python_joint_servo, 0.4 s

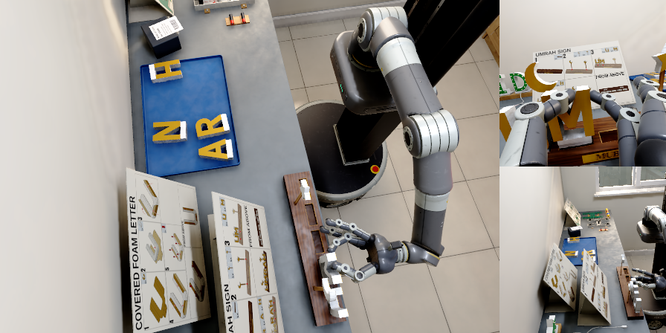R joints -85 73 12 74 134 -137 119, 300 609 137, 99 -7 13, -4 -98 -19, 22, tips 0 -24 175, 30 94 176, 0 21 178, -30 95 176. Torso joints 746. Base. Camera 562 663 1125, -6 -35 -94, -99 15 0
arm.servo_j([-1.489, 1.282, 0.210, 1.298, 2.335, -2.394, 2.078])
arm.gripper.move(0.022)
arm.move_thumb(0.000, -0.024, 0.175)
arm.move_index(0.030, 0.094, 0.176)
arm.move_middle(0.000, 0.021, 0.178)
arm.move_ring(-0.030, 0.095, 0.176)
torso.move(0.746)
base.move(0.000, 0.000, 0.000)

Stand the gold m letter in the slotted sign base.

arm.servo_j([-1.481, 1.315, 0.224, 1.276, 2.330, -2.410, 2.097])
arm.gripper.move(0.008)
arm.move_thumb(0.000, -0.018, 0.174)
arm.move_index(0.030, 0.094, 0.177)
arm.move_middle(0.000, 0.011, 0.175)
arm.move_ring(-0.030, 0.095, 0.177)
torso.move(0.747)
